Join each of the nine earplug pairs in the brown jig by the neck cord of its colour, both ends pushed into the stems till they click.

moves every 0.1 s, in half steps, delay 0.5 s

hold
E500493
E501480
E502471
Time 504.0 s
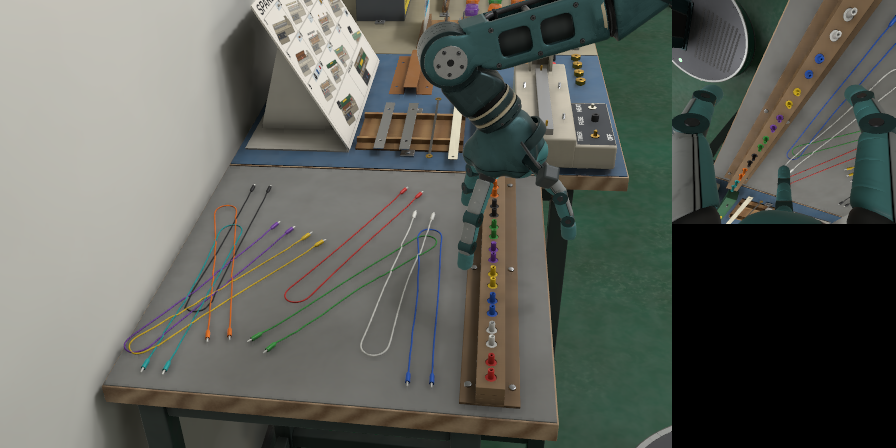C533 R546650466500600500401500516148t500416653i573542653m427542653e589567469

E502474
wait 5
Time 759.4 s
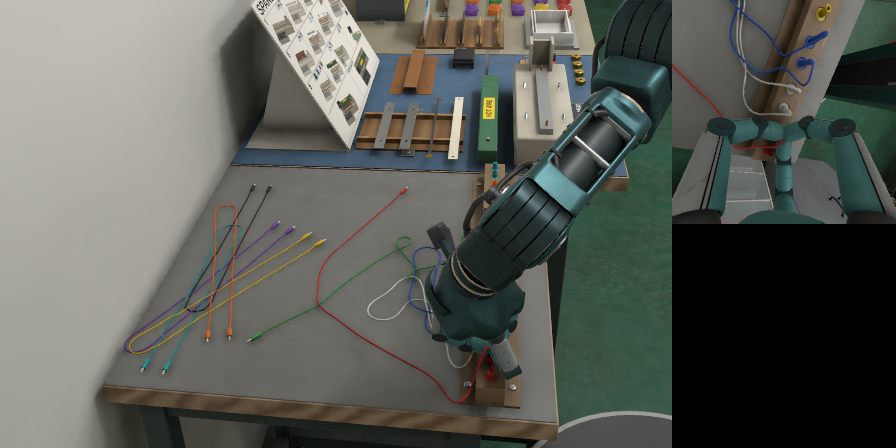C533 R538663424528592528594480471000t500492636i506503636m491505635e580584448

R499500496467498532500
R500500498481500519500m520488482
R500502498493500507500t500513491i486492486m517490486
Rt500511493i488494489m514491489
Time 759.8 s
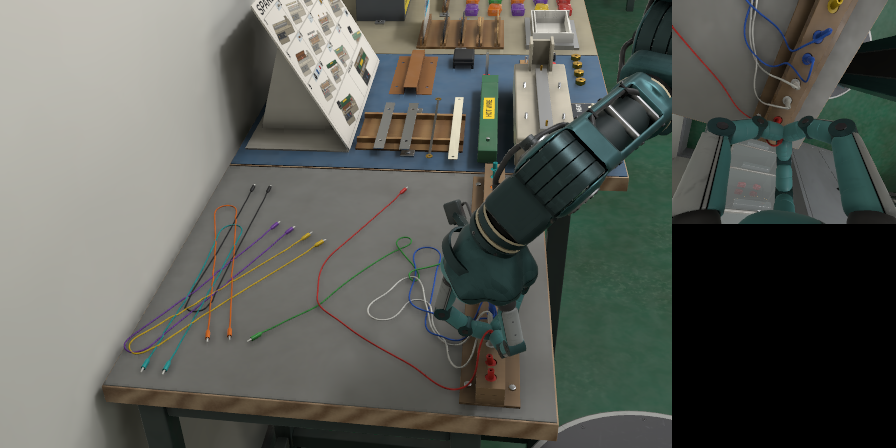C533 R537659423507599507597495475000t500491636i505503636m491505635e594591463

Rt500511492m515491488
R500500502m515491488
R500500502
R498510500
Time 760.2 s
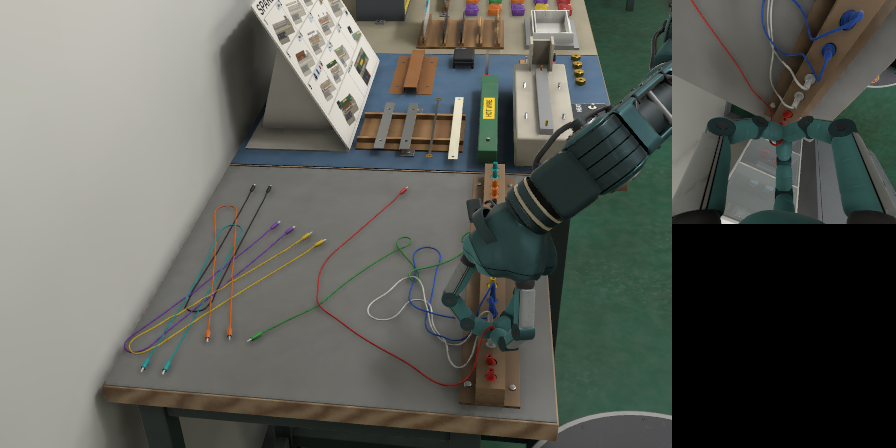C533 R536659422485597484596511475000t500492636i505503636m491505635e606593476

R496524501502502498500
R496526501504502497500
R496518499
R500510500
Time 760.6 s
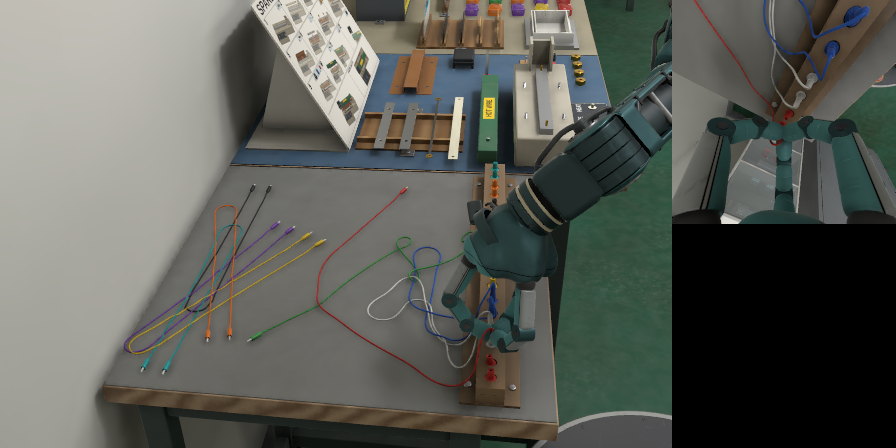C533 R536659422483597482596512475000t500491636i505503636m491505635e606593476

R505504503i487493488m515490487
R507506505t500513490i486492485m517489484
Rt500514489i484491483m519488482
R504508501t500515488i483491482m520487481
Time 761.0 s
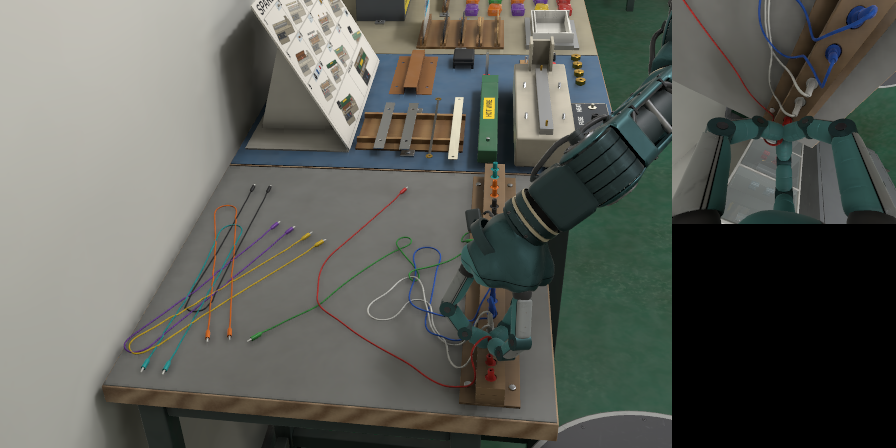C533 R536663422484597484596511474000t500491636i505503636m491505635e605593475

R502510502i483491483m519487482
R502512502i483491483m519487482
R502512502i483491483m519487482
R502512502t500515489i483491483m519487482
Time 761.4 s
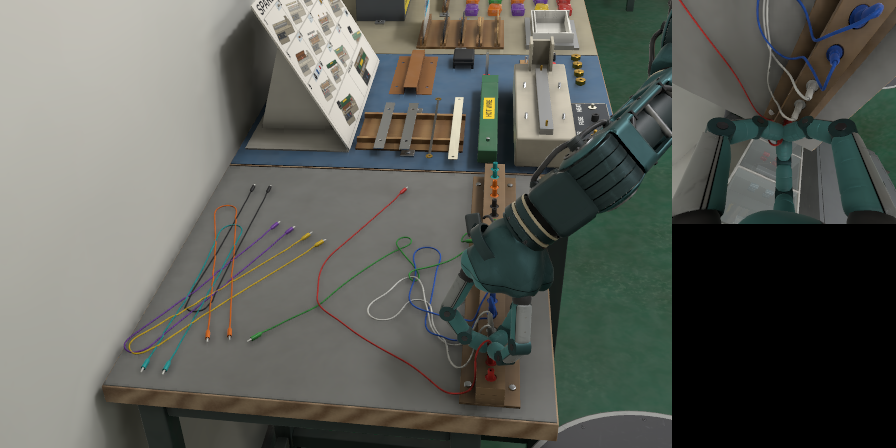C533 R536664422484597484596512474000t500491636i505503636m491505635e605593475

R503514504i483491483m519487482
R503516504i483491483m519487482
R505518505i483491483m519487482
Ri483491483m519487482
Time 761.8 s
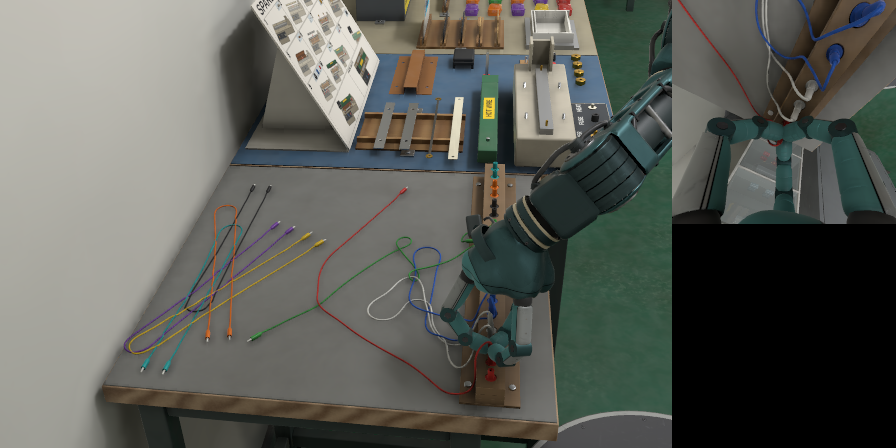C533 R536664422484597483596512474000t500491636i505503635m491505635e605593475

R505514505i483491483m519487482
Ri483491483m519487482
Ri483491483m519487482
Rt500513491i485493486m517488485
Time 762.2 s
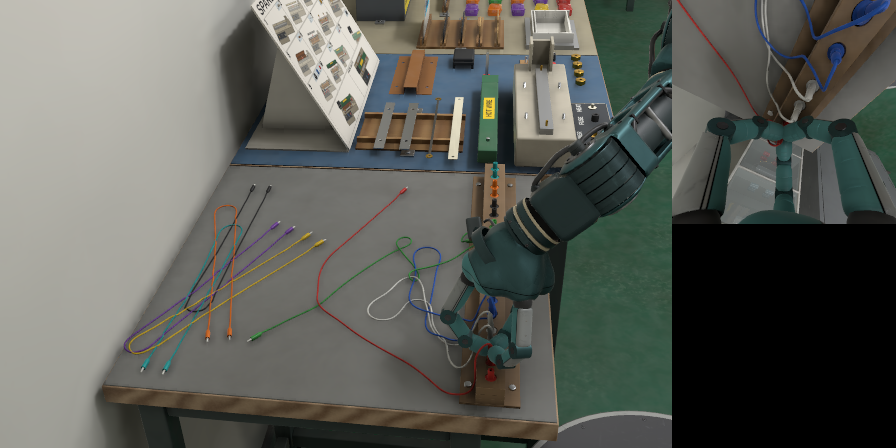C533 R536665422484597483596512474000t500492636i505503635m491505635e604593474

R503510504t500505497i493497495m508495495
R501504504t500499500i500500501m501500500
R500502502t500499500i501501500m499500500
Rt500499500i502501500m499501500
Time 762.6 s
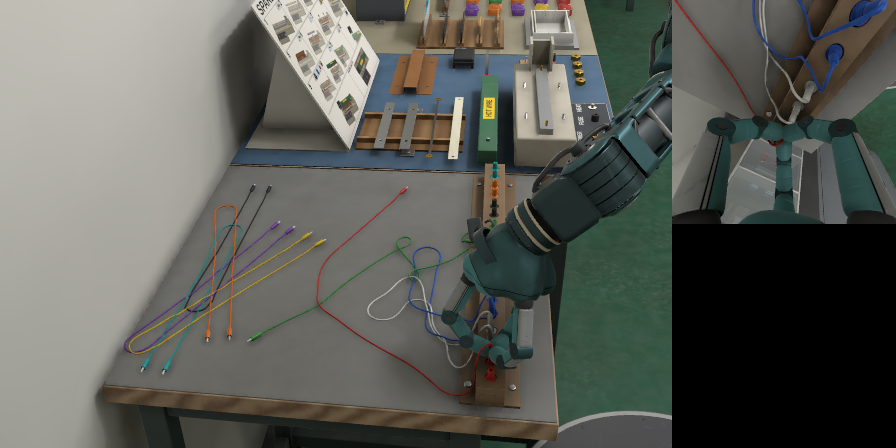C533 R536665422483597483596512474000t500491636i505503635m491505635e605593475

R500498500507500493500t500498500i503502500m498501500
R498494500517500483500t500497499i504502500m497502500
R498492498521500478500t500497499
R497492496521500478500t500498500i504502500
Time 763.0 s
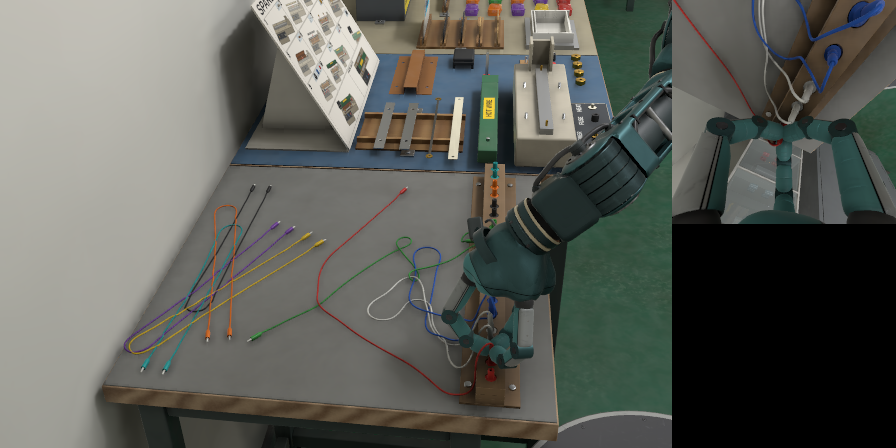C533 R536665422484597484596512475001t500490636i505503636m491505635e605593475

R499494496516500485500i503502501m500500501
R500496498
Ri502501501
Rt500501500i499500500
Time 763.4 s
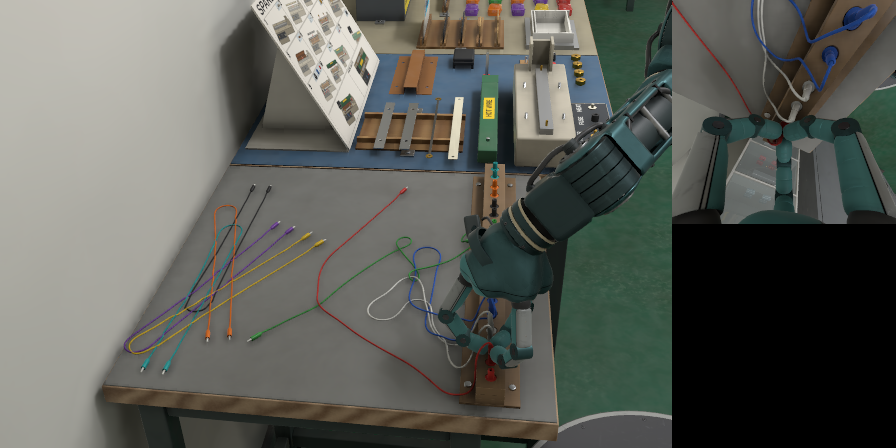C533 R536664422490599490597508475007t500488636i508505635m488507635e602593472

Rt500505500i496498500m504498500
hold
Rt500504500i496498500m504498500
Rt500499500i496498500m499500500
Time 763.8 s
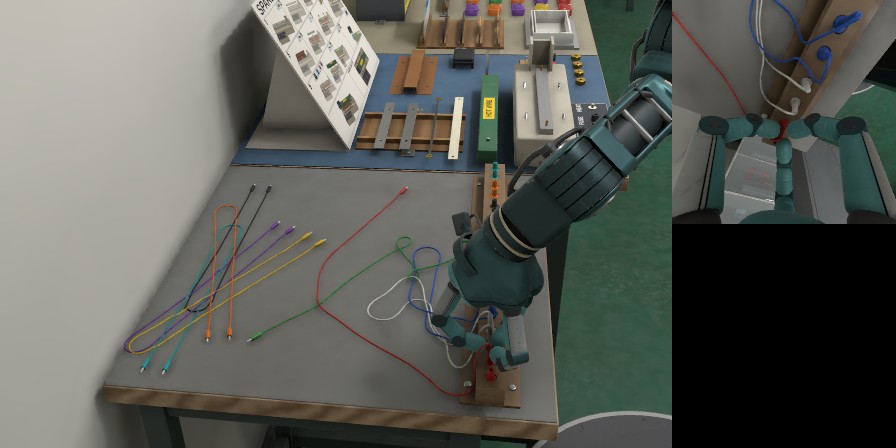C533 R536663422500600500597500475012t500486636i512507636m487508636e597592466

Ri496498500
Rt500502499i499499499m503498498
Rt500508495i493496493m511494492
Rt500512492i487493487m516491487
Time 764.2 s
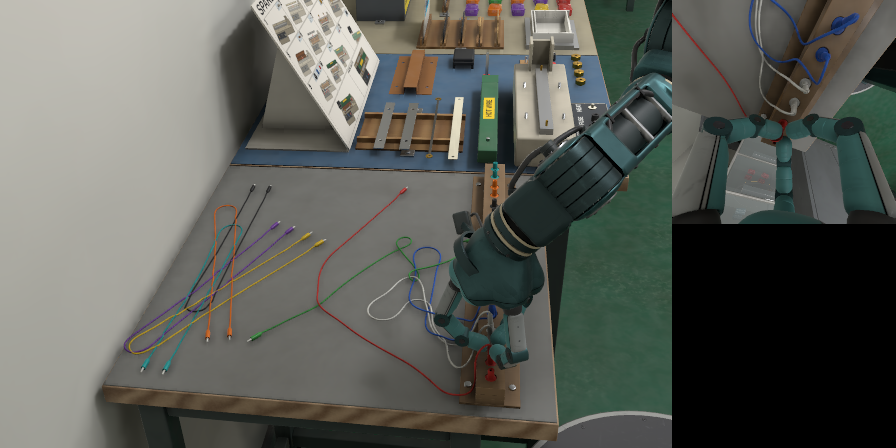C533 R536663422500600500597500475006t500489636i509505636m489506637e597592466

Rt500514490i486492486m518490484
Rt500511492i489493489m515491488
R500504502t500510494i490494492m513492490
R502508502i490494491
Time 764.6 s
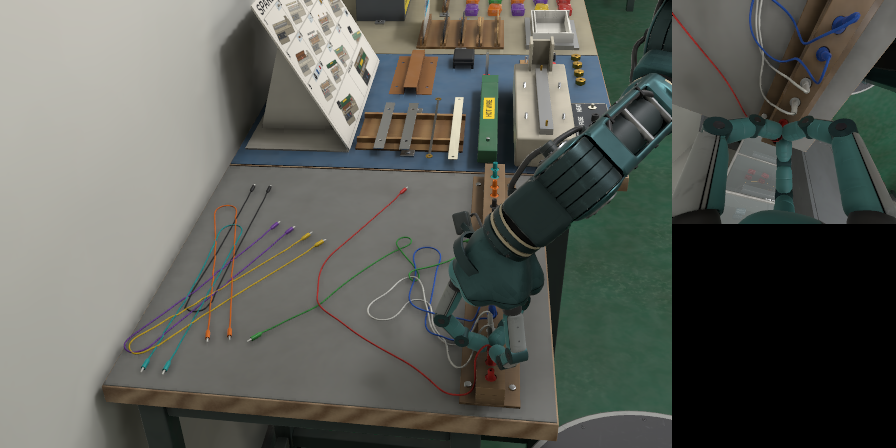C533 R536663422500600500597500475004t500489636i506503636m489506637e597592466

R503510504t500511493m514492489
R505514503t500512492i488493489m516491487
R505514503t500513491i486492487m518490485
R505516503t500514490i485492486m518489484
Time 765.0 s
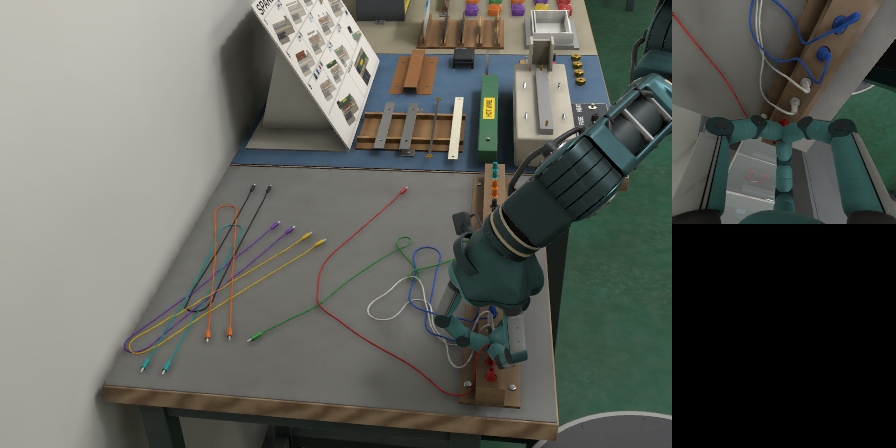C533 R536663422500600500597500475001t500490636i505503635m491505636e597592466

hold
R505516505
hold
hold
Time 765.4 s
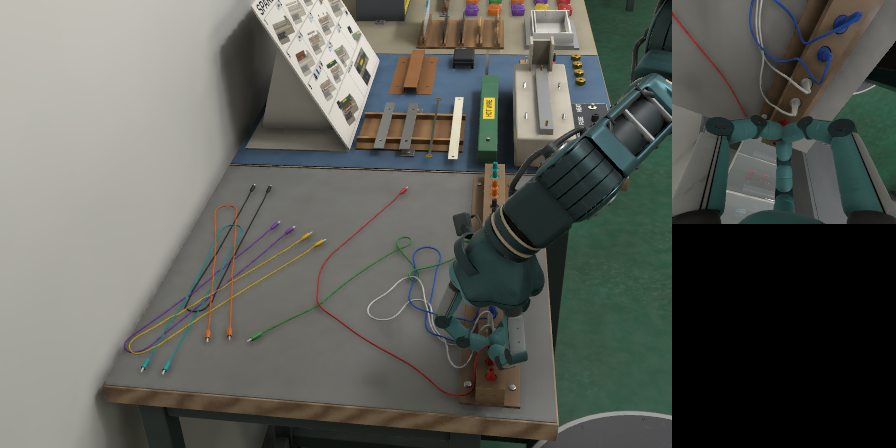C533 R536664422499600500597501475001t500490636i505503635m490506636e597592466

R503512506t500513491i487492487m517490485
R503506504t500506495i495497494m510494492
R500504502t500495500i506504500m498501498
R500500502t500490501i512507502m493504501
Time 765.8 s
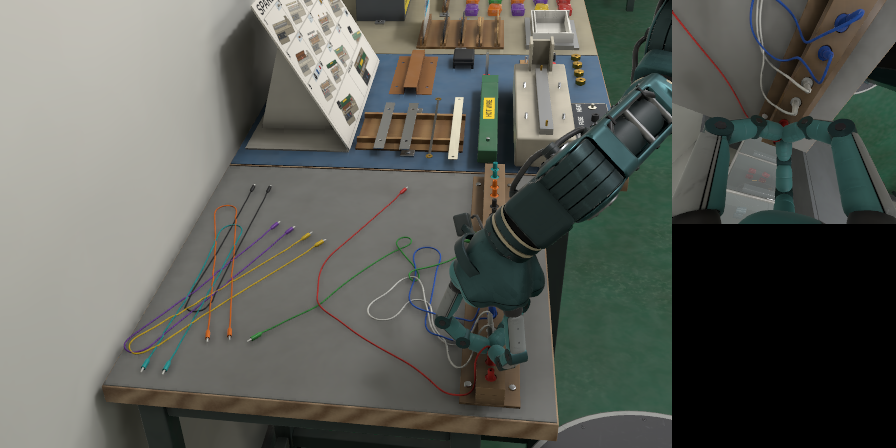C533 R536664422499600499597501475001t500490636i505503634m490506636e597592466

Rt500489502i512507503m491505501
R500492500m493504502
R502474502t500499500m497502501
R504456510500502500500
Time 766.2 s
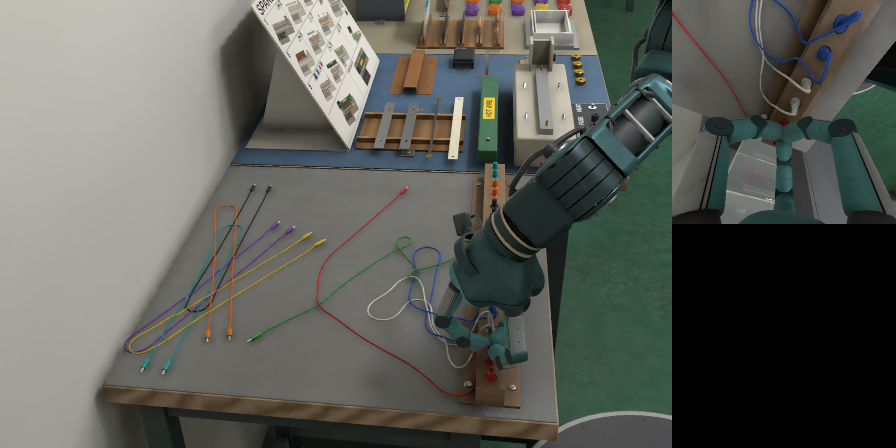C533 R536664422500600500597500475001t500490635i505503634m490505636e597592466

R506450537502512500500
R503452568504526497500t500504500i497499500m503498500
R494466596506542497500t500502499i498499499m502499499
R482480612508556497500t500506497i492495495m508495495
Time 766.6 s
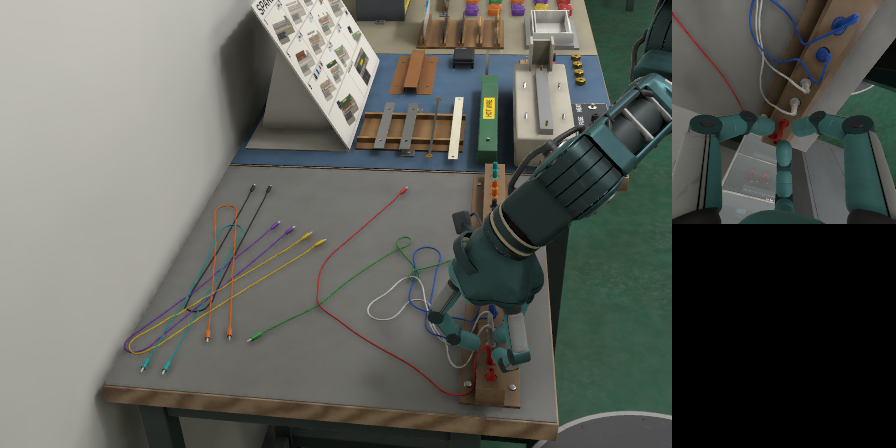C533 R536662422500600500597500475024t500479637i516509636m483510636e597592466

R475488618508560497500t500501500i499500500m501499500
R473488618510560498500t500504498i494497497m506496497
R473488618512562500500t500500501i501501502m499500502
R473486618512562500500t500502499i496498498m504498498
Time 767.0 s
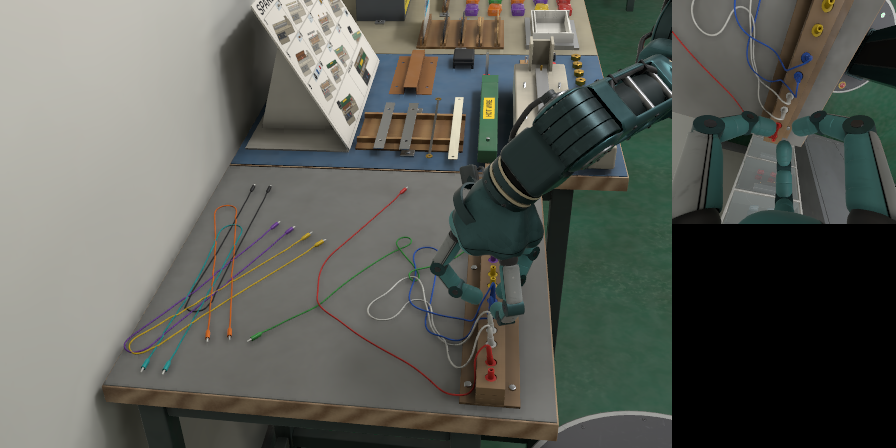C533 R537652433501600501593500462020t500482637i516509637m484510637e600593470

R473486620512562500500t500499502i502501502m498501502
R475486620512560502500i502501502
R473486620512560502500
R473488620514560502500
